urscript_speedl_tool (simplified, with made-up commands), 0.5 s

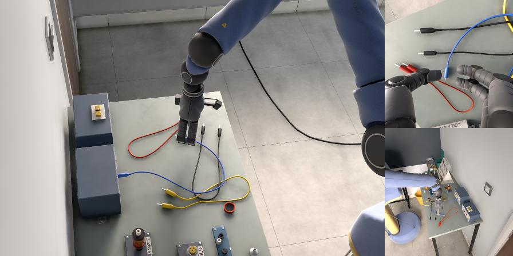R 66 1200 961, 1 100 -1, -19 -1 -98, 28, tips 0 -26 158, 15 25 159, -15 24 160. Base. Camera 1248, 5 77 63, 100 -6 0

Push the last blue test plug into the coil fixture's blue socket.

speedl(in_tool([0.001, -0.002, 0.033, 0.01, -0.01, 0.02]), a=5)
rq_move(208)
set_thumb([0.000, 0.000, 0.000])
set_index([0.000, 0.000, 0.000])
set_middle([0.000, 0.000, 0.000])
set_base([0.000, 0.000, 0.000])
